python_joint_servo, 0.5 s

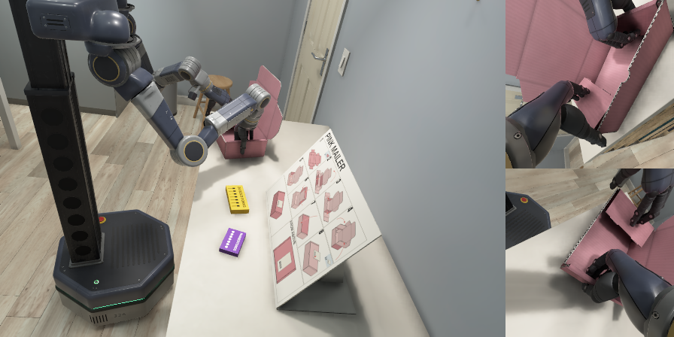R joints 23 45 -46 78 49 -101 -62, 491 -133 32, 2 -33 -94, -3 94 -33, 5, tips 16 35 123, 21 54 123, 5 56 125, -12 54 121, -28 56 109. L joints 29 32 -75 113 -2 -92 22, 456 76 74, 17 30 -94, -92 38 -5, 96, tips 15 8 124, 22 -105 125, 3 -107 125, -13 -104 121, -28 -102 104. Torso joints 553. Base. Camera 118 -1091 660, 34 75 -56, 94 -32 15
right.servo_j([0.400, 0.780, -0.808, 1.369, 0.853, -1.768, -1.080])
right.gripper.move(0.005)
right.move_thumb(0.016, 0.035, 0.123)
right.move_index(0.021, 0.054, 0.123)
right.move_middle(0.005, 0.056, 0.125)
right.move_ring(-0.012, 0.054, 0.121)
right.move_little(-0.028, 0.056, 0.109)
left.servo_j([0.515, 0.556, -1.306, 1.979, -0.042, -1.613, 0.382])
left.gripper.move(0.096)
left.move_thumb(0.015, 0.008, 0.124)
left.move_index(0.022, -0.105, 0.125)
left.move_middle(0.003, -0.107, 0.125)
left.move_ring(-0.013, -0.104, 0.121)
left.move_little(-0.028, -0.102, 0.104)
torso.move(0.553)
base.move(0.000, 0.000, 0.000)

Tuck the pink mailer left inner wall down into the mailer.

right.servo_j([0.396, 0.779, -0.817, 1.356, 0.840, -1.764, -1.078])
right.gripper.move(0.000)
right.move_thumb(0.020, 0.073, 0.104)
right.move_index(0.019, 0.030, 0.109)
right.move_middle(0.005, 0.054, 0.124)
right.move_ring(-0.012, 0.050, 0.119)
left.servo_j([0.830, 0.684, -1.210, 1.886, 0.816, -1.413, -0.404])
left.gripper.move(0.093)
left.move_index(0.021, -0.102, 0.125)
left.move_middle(0.005, -0.100, 0.126)
